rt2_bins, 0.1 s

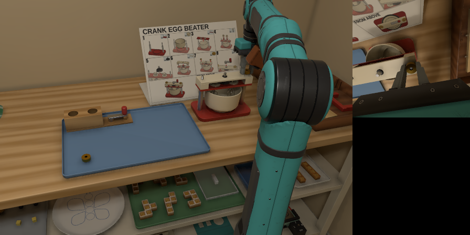R 630 -189 162, 0 0 -100, 8 -100 0, 25. Camera -332 316 662, 80 -20 -57, -22 -97 3

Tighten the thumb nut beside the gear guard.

0 128 128 128 128 127 148 169
